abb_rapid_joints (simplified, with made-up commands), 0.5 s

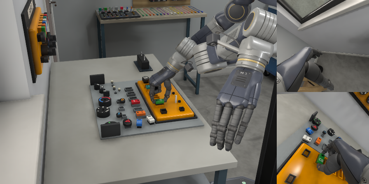R joints 34 46 -84 109 14 -89 61, 466 -64 60, 1 0 -100, 100 1 1, 19, tips 15 23 124, 15 68 125, 6 45 62, -10 43 56, -22 42 51. L joints -1 82 58 91 -58 -93 -35, 473 506 282, 0 0 -100, -73 -68 0, 96, tips 15 12 123, 21 -106 124, 4 -106 125, -13 -107 122, -28 -104 102. Torso joints 609. Base. Camera 785 1051 673, -18 -88 -45, -98 21 -1
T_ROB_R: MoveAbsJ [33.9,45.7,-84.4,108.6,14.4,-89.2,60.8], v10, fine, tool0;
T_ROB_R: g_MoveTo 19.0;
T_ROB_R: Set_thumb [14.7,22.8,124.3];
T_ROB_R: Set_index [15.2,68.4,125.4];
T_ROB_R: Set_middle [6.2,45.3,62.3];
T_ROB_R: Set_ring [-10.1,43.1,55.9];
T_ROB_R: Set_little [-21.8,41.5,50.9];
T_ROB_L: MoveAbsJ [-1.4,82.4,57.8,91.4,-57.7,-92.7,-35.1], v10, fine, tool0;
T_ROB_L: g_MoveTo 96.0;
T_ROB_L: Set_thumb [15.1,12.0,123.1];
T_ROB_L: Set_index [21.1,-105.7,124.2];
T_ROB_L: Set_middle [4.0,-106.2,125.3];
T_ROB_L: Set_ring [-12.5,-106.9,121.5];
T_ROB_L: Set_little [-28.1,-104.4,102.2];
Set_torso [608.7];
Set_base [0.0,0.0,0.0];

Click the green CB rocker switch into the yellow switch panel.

T_ROB_R: MoveAbsJ [34.1,44.8,-85.6,107.9,12.8,-88.5,61.5], v20, fine, tool0;
T_ROB_R: g_MoveTo 3.6;
T_ROB_R: Set_thumb [17.7,43.8,119.3];
T_ROB_R: Set_index [18.2,48.4,119.4];
T_ROB_R: Set_middle [6.2,44.5,62.8];
T_ROB_R: Set_ring [-10.2,43.4,55.7];
T_ROB_R: Set_little [-21.4,41.5,50.9];
T_ROB_L: MoveAbsJ [-1.5,82.4,57.8,91.3,-57.8,-92.7,-35.0], v10, fine, tool0;
